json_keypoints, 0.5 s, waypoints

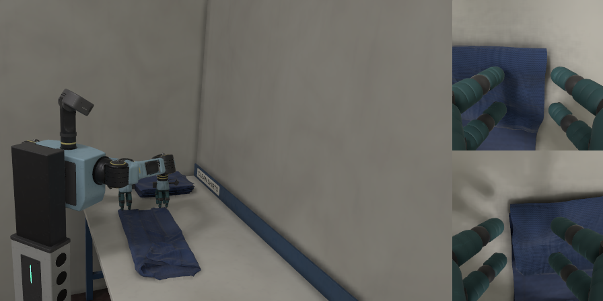R 572 -152 845, -7 -6 -100, -71 -70 9, 39, tips 18 -28 131, 19 28 131, -19 28 131, -19 -28 131. L 438 -7 844, -7 -6 -100, 70 70 -9, 39, tips 19 28 131, 19 -28 131, -19 -28 131, -19 28 131. Base. Camera -1177 -1199 1750, 89 36 -27, 39 -92 9
{"right": {"points": [579.9, -143.9, 964.5, 593.1, -130.7, 842.3, 551.1, -172.4, 847.7], "thumb": [18.2, -27.8, 131.0], "index": [18.6, 27.8, 131.4], "middle": [-18.6, 27.9, 131.1], "ring": [-18.6, -28.0, 131.2]}, "left": {"points": [445.7, 0.2, 963.4, 458.5, 14.3, 841.3, 416.8, -27.5, 846.5], "thumb": [18.8, 27.6, 131.4], "index": [18.6, -27.9, 131.1], "middle": [-18.6, -28.0, 131.2], "ring": [-18.6, 28.2, 130.9]}, "base": [0.0, 0.0, 0.000]}

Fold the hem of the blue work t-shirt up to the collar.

{"right": {"points": [579.5, -140.5, 936.0, 591.8, -128.4, 813.6, 550.0, -170.2, 819.7], "index": [18.6, 27.9, 131.4], "middle": [-18.6, 28.0, 131.1], "ring": [-18.6, -28.1, 131.1]}, "left": {"points": [447.1, 2.3, 935.9, 459.1, 14.3, 813.4, 417.3, -27.3, 819.6], "thumb": [18.8, 27.6, 131.3], "index": [18.6, -28.0, 131.0], "middle": [-18.6, -28.1, 131.1], "ring": [-18.6, 28.3, 130.8]}}
